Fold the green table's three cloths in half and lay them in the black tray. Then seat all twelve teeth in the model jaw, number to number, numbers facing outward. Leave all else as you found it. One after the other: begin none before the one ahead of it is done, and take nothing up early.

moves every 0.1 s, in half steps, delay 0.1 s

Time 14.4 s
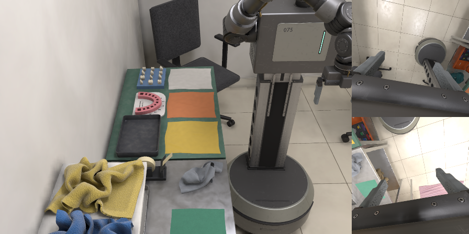C538 R625674481500600500600500493110e577578523 L728668503500600500400500506110e752583560

B500500486
B500500481
B500500475
R496500498 B500500469
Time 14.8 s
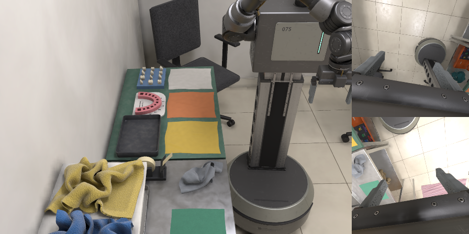C538 R619674481500600500599500488110e573578526 L723668497500600500401500512110e750583553

B500500464
L497498501 B500500459
B500500454
B500500450
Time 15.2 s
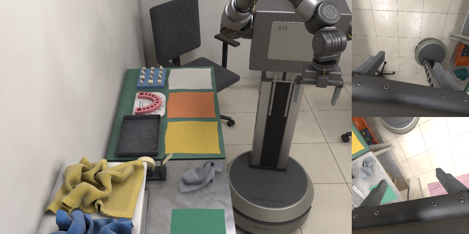C538 R605674482500600500597500476110e565578532 L710667485500600500403500524110e744583538

L498500499 B500500445
L498500499 B500500441
B500500437
B500500433
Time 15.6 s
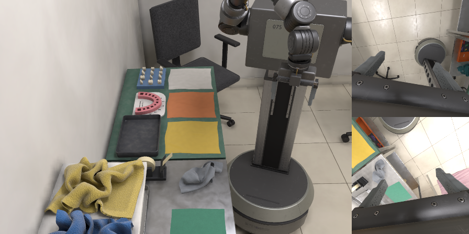C538 R585674486500600500591500459110e555578543 L689668471500600500409500540110e732583517

R497500501 B500500429
B500500426
B500500424
B501500422
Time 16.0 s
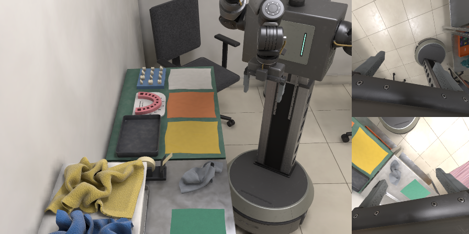C538 R562674497500600500580500440110e545578559 L661668459500600500420500560110e712583495

B501500419
R499500502 B500500417
L497500501 B500500417
B500500416
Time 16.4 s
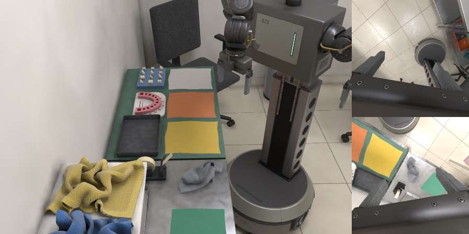C538 R540674515500600500563500422110e538578579 L626668454500600500437500578110e684583475

B500500414
B500500412
B500500413
B500500413
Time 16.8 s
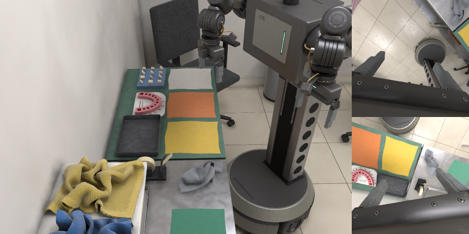C538 R522674539500600500541500409110e537578601 L589668457500600500459500591110e651583463

B500500414
B500500416
B500500417
B500500418
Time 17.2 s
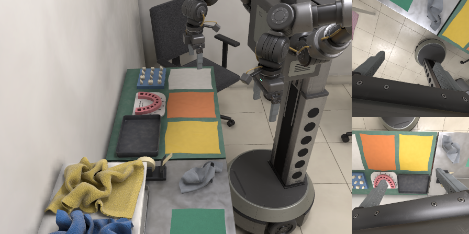C538 R511674566500600500516500401110e541578622 L555668470500600500484500599110e617583460

B500500420
B500500423
B500500425
B500500428
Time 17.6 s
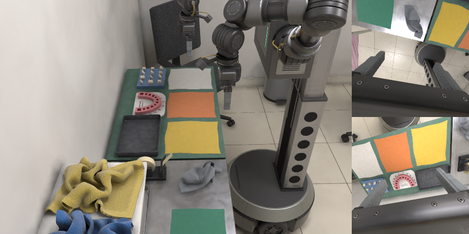C538 R507674592500600500493500400110e550578640 L528668489500600500507500600110e585583465

B500500431
B500500434
B500500439
B500500443
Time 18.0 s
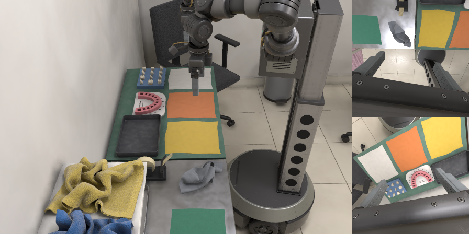C538 R509674615500600500473500404110e560578653 L509668510500600500527500596110e560583474

R501498498 B500500447
L503498499 B500500451
B500500456
L501500498 B500500460
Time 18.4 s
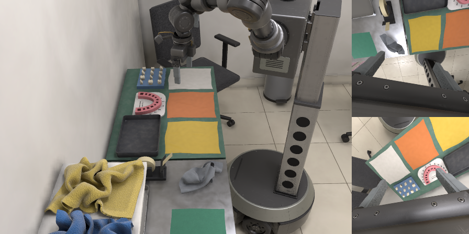C538 R513674632500600500459500409110e570578662 L498667528500600500541500591110e543583485

B500500466
R501500498 L501500498 B500500471
B500500477
B500500482
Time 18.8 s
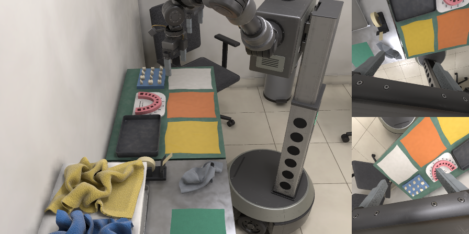C538 R517674641500600500451500413110e576578666 L492667539500600500549500587110e534583492

R501500498 L501500498 B500500488
L501500498 B500500493
hold
hold
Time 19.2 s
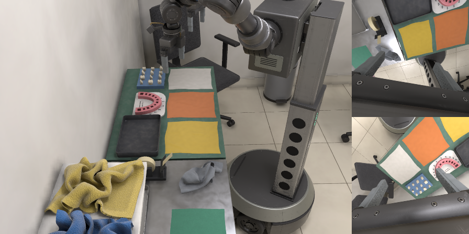C538 R518674644500600500449500414110e578578667 L491668542500600500551500586110e531583494

hold
hold
R499500502500504500500
R495502502499510502500
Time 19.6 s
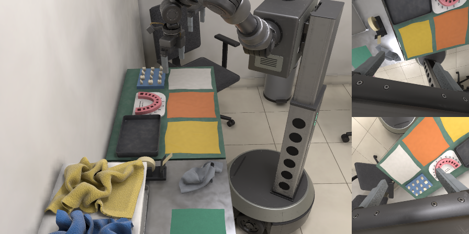C538 R518674644500600500448500415110e578578667 L491668542500600500551500586110e531583494

R491506505497516501500
R486508507496524503500
R480510508494534504500
R478512509494542504500
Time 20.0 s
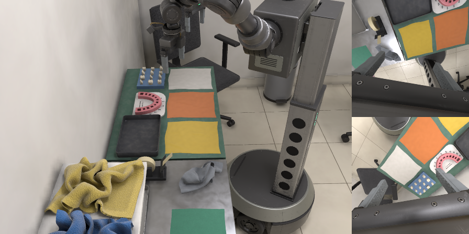C538 R515675645498600497434497425110e576580670 L491668542500600500551500586110e531583494

R476516513492548503500
R473520516492554503500
R468524520490564502500e481528531
R466528524490570502500
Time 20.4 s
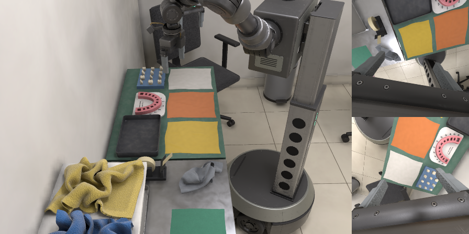C538 R509680648495600493410492458110e572586677 L491668542500600500551500586110e531584494

R468532529489576499500
R468536534487582498500
R468540535487586498500
R469544541488590497500e480548541
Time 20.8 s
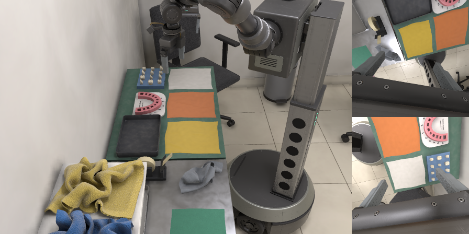C538 R502687654490599489402492517110e567595686 L491668542500600500551500586110e531584494

R472548544487592494500e481550540
R473554547486596493500e482556542
R478560551486600491500e484560543
R483564554486600491500e486562542
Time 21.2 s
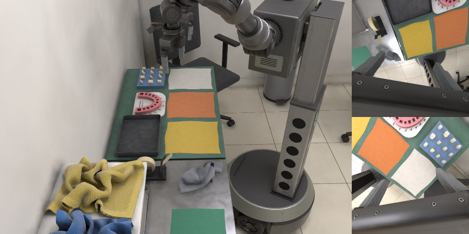C538 R496699664487598487436502577110e562607694 L491668542500600500551500586110e531584494

R490568557489600490500e489564541
R496570560490600489500e490566540
R500572560490600489500e493568539
R507574559491598487500e496568536
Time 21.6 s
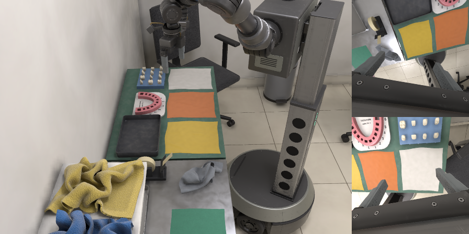C538 R495713677486598489504512599110e560621703 L491667542500600500551500586110e531583494

R514576560493594488500e497564530
R519574558495590487500
R524572556497586488500
R527568551499580488500
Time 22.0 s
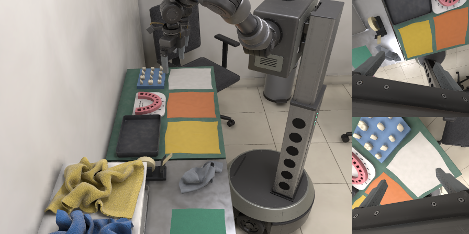C538 R498730689490599493566512574110e560635709 L491668542500600500551500586110e531584494

R529564547501574489500
R529560541501568489500e507546519
R530556539502562492500e507538517
R528548533502554492500
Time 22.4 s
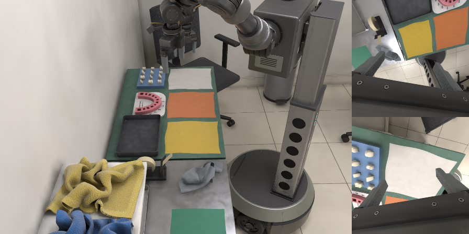C538 R504742698495600497595506532110e562645713 L491667542500600500551500586110e531583494

R528542529503546493500
R523534522503536495500
R516524517502528496500
R515518511502520496500
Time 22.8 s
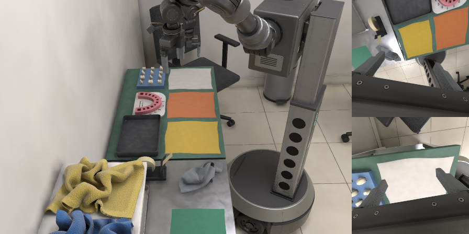C538 R509750703499600499600501504110e563652715 L491668542500600500551500586110e531583494

R509510509502512496500
hold
hold
hold
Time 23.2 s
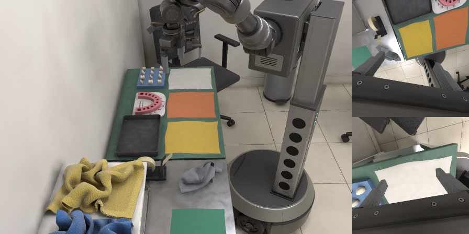C538 R510752705500600500600500498110e563653715 L491668542500600500551500586110e531583494

L491518487513510500497
R500500500500500500496 L480536473525518499494
L475550468532524498500
R498498495502500501494 L477556474529524499497
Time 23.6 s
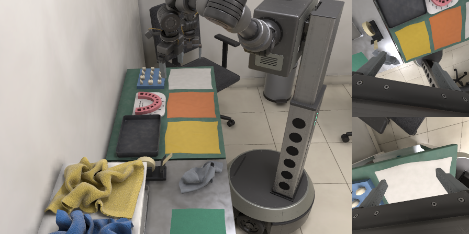C538 R510752705500600500600500498107e563653715 L488674538501599515560487579104e530595482

L481560489529526500500
L485562499528528502497
R503500504 L487564509527528504500
R502500501498500499496 L489568515524528505500
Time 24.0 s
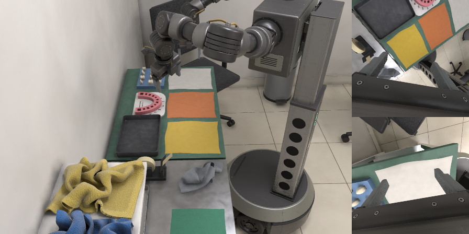C538 R510752705500600500600500498104e563653715 L484687537506594534575473561098e528615472

L491570520524528505500
R498500499500500500500 L492568525524530505495
R500500500 L497564534522530506500
R502500501500500500496 L500564542521530508500
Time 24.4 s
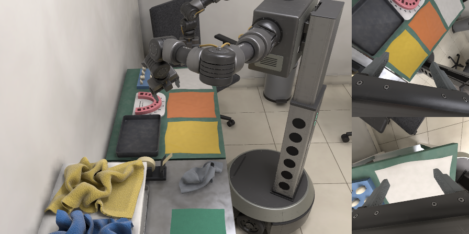C538 R510751704500600500600500498100e563653715 L483702542512587549587467537093e523630469

L502562547520530509500
L502560552520532509495
L505558555520532509500
R498500499500500500497 L506556561520532509500e469632532
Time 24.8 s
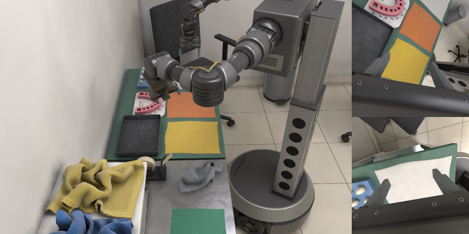C538 R510751704500600500600500498096e563653716 L483715553519580557595470511088e517655472

L510550567517532510500e470594539
L514546569516532512496e469572543
R503500504 L516544570516532512500e470558543
R504500502500500500496 L517542570516534512500e469552547
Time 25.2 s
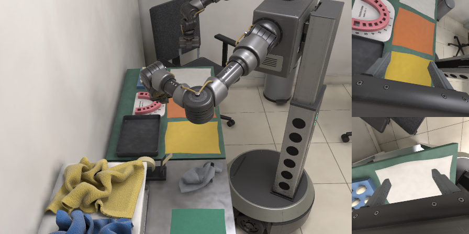C538 R510751704500600500600500498093e563653716 L485726567527574562596478485084e510672480

L517538570515534514500e469538547
L518534569514532513496
R500500500 L521532568513532515500
R500502500499500502496 L524530567515532516500e475536552
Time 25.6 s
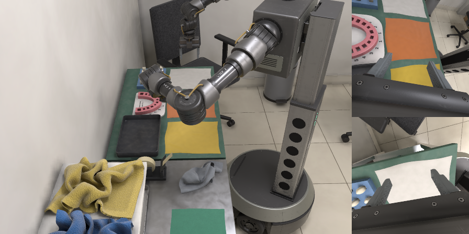C538 R510751704500600500600500498089e563653716 L489733582535570562591490459080e504681492

L524526565515532516500e473524551
R500500500500500500500 L526524566513532515496e470514554
L525522563513532515500
R500500500500500500496 L524520560513532515500
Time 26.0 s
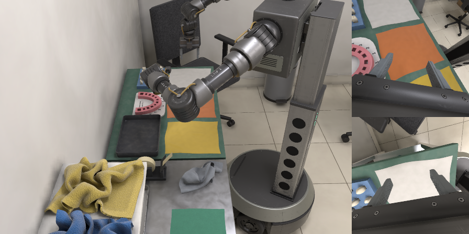C538 R510751704500600500600500498085e563653716 L494739596542569559579505438076e498686503

L527520559512534517500
L527516559510534516497e476512564
L529516556510532516500
R500498500500500500496 L527514555512532517500e480504559
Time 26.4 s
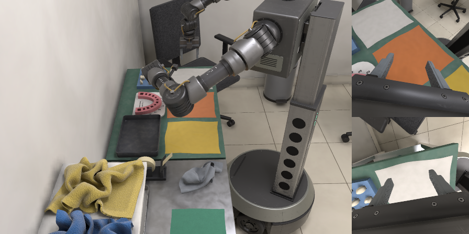C538 R510752704500600500600500498081e564653716 L500743608548569554560519422073e493689516

L529514551512532517500e480502559
L526512548509532518496
L527512546509532518500e482494560
R500500500500500500496 L525512545509534518500e482486560
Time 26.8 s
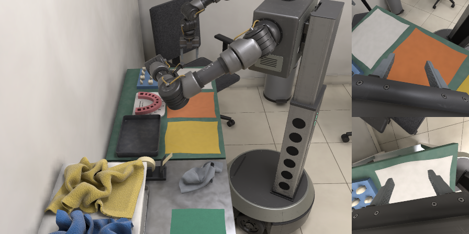C538 R510751704500600500600500498077e564653716 L505746619551572547536532412069e489689529

L524512543509534518500
L523510540509532518497
L524510538509532518500
R502498501500500500496 L523510535508532520500e490486557
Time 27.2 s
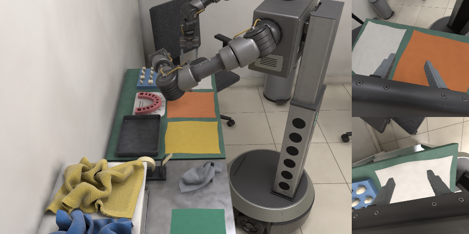C538 R510752704500600500600500498073e563653716 L510748628552576539509541409066e487688542

L519508534508534520500
R500500500 L518506533507534519497
L517508530507534519500
R500500500500500500497 L516510527507532519500e494472555
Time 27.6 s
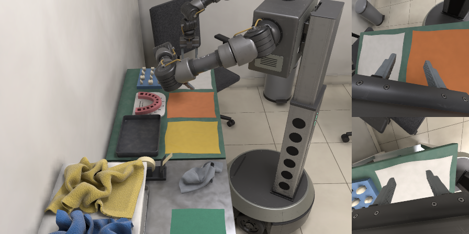C538 R510751704500600500600500498069e563653716 L514750635550581530480545413063e485685554

L512508526507532519500e494466555
L510506525507532519497
L510506525507532519500
R500500500500500500496 L509506522505534518500
